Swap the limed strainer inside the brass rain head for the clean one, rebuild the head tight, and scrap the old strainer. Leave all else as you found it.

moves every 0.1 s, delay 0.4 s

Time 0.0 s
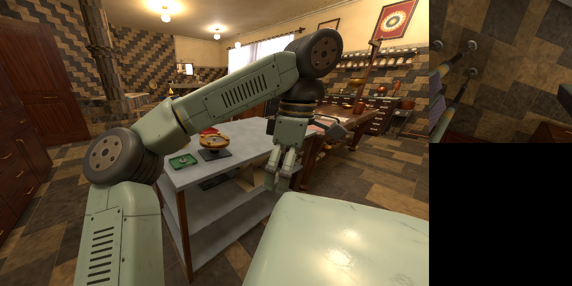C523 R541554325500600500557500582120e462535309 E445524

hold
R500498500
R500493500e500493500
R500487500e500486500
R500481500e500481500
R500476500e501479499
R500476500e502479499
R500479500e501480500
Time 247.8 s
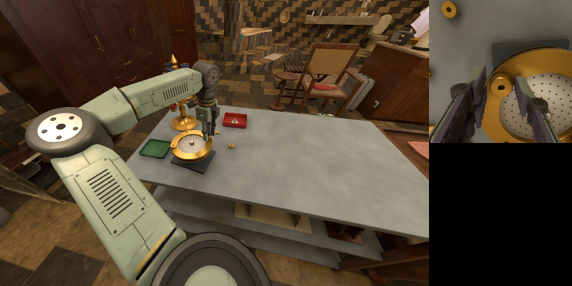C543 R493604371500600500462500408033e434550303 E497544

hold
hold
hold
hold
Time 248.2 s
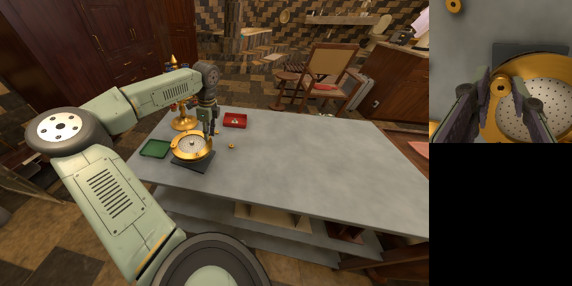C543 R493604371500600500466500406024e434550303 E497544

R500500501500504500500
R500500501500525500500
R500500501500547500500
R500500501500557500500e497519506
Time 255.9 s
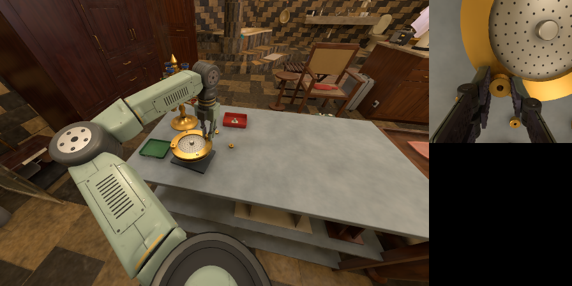C543 R493604371500600500417500556023e433560306 E497544

R499499500500559500500e501495499
R499499500500560500500
R499499501500560500500e501499501
R499499501500559500500e501495499
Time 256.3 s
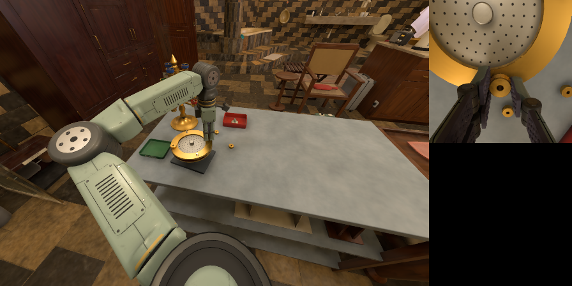C543 R493605371500600500493500600023e433561307 E497544

R499499501500559500500
R499499501500559500500e500500500
R499499501500559500500e501495499
R499499501501560500500
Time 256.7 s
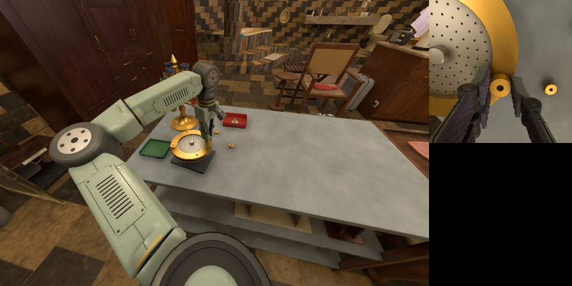C543 R493604371500600500574500568023e433560306 E497544

R499499501501546500500
R499499501500522500500
hold
hold
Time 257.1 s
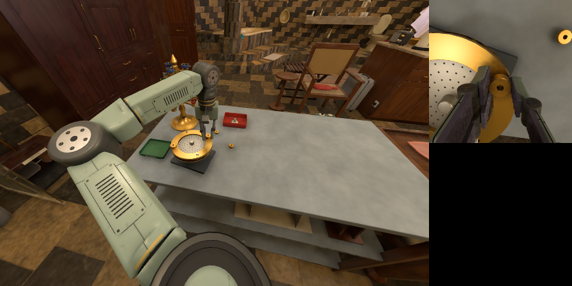C543 R493604371500600499599500485023e433559306 E497544

R500499501501499500510
hold
hold
hold
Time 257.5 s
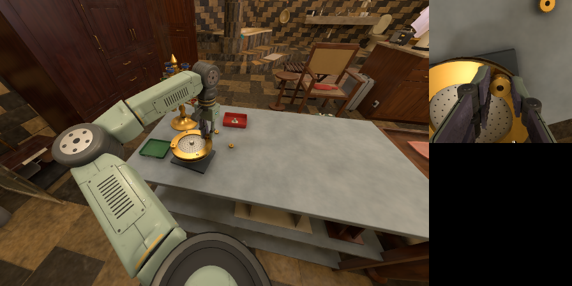C543 R493604371500600499584500446023e433562307 E497544

R500500500500496500500
R500500500500475500500
R500501500500453500500
R500501500500444500500
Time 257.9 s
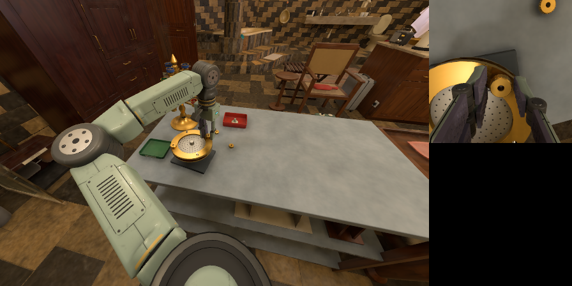C543 R493604371500600500584500446033e433562307 E497544

R500500500500442500500
R500500500500441500500
R500500500500441500500e503482495
R500500500500440500500
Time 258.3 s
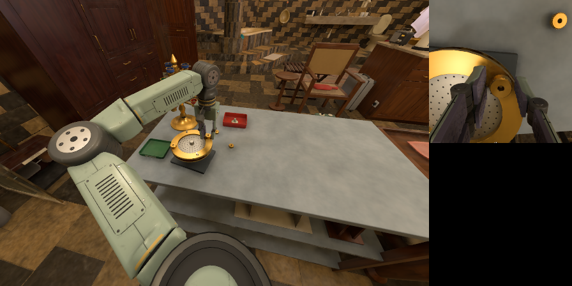C543 R493604371500600500598500480033e433559306 E497544

R500500500500441499500e501492497
R500500500500442499500e500499499
R500500500500440500500e500498499
R500500500500440501500e500500500
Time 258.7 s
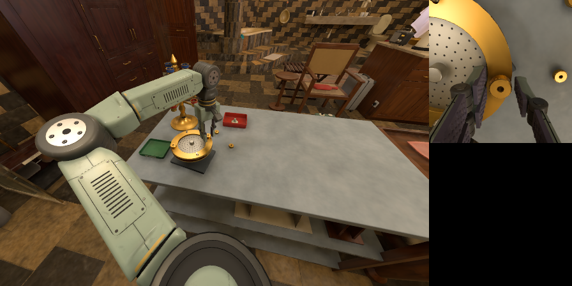C543 R493604371499600500577500564033e434553304 E497544

R500500500500441500500
R500500500500442500500e499502500
R500499500500442500500
R500500500500441500500e499503501
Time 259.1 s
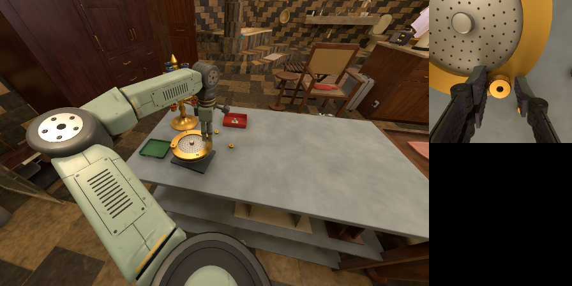C543 R493605371500600500498500600033e434550303 E497544

R499500500500441501500e499502500
R500501500500441501500e500500500
R500500500500441500500e500501500
R500500500500440500500e500498499
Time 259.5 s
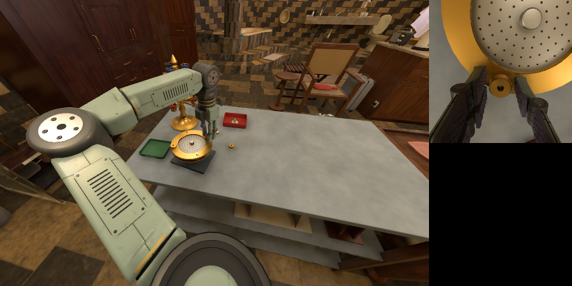C543 R493605371501600500421501561033e435549303 E497544

R500500500500440500500e500501500
R500499500500442500500e500500500
R500500500500446500467e499505502
R500500500500465501500
